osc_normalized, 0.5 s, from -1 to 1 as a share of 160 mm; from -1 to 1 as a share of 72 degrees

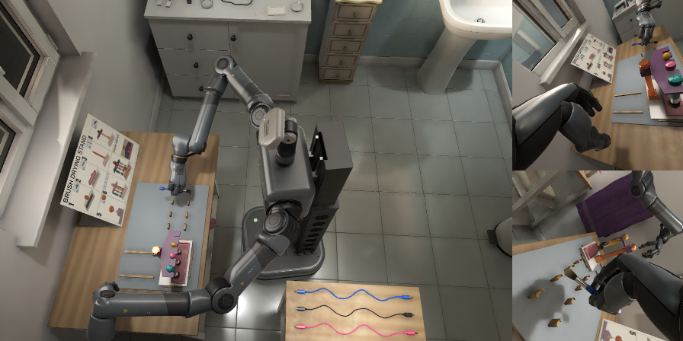R 492 -80 124, 45 17 -88, -9 98 15, 8, tips 17 34 123, 25 58 124, 6 59 125, -13 41 58. L 661 374 277, -1 -1 -100, -44 90 0, 46, tips 17 -15 124, 26 -78 125, 6 -78 125, -13 -40 66. Base. Camera 204 591 1597, -4 -44 -90, -99 10 -1

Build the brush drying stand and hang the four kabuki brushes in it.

[0.034, 0.154, 0.121, 0.068, -0.246, 0.100, 1.00, 0.000, 0.000, 0.000, 0.000, 0.000, 0.000, 0.000, 0.000, 0.000, 0.000, 0.000, 0.000, 0.000, 0.000, 0.000, 0.000, 0.000, 0.000, 0.04, 0.000, 0.000, 0.000, 0.000, 0.000, 0.000, 0.000, 0.000, 0.000, 0.000, 0.000, 0.000, 0.000, 0.000, 0.000]
